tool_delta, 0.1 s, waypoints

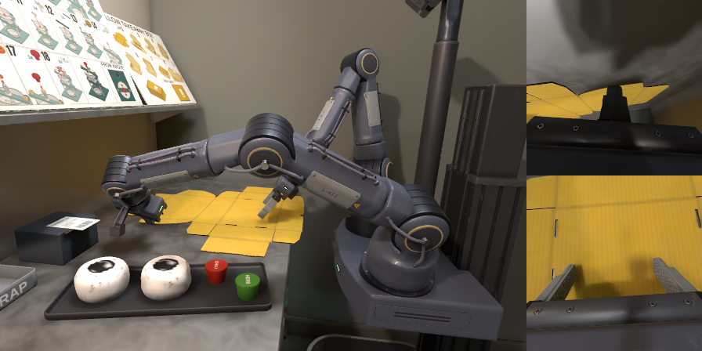R 14 336 944, -60 80 8, 13 0 99, 110. L -290 322 782, -3 70 71, -96 -21 17, 0. Base. Camera 365, 1 24 97, 100 -3 0

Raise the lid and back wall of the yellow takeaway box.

R481497508499502501500 L510497511491488478501 B501499500
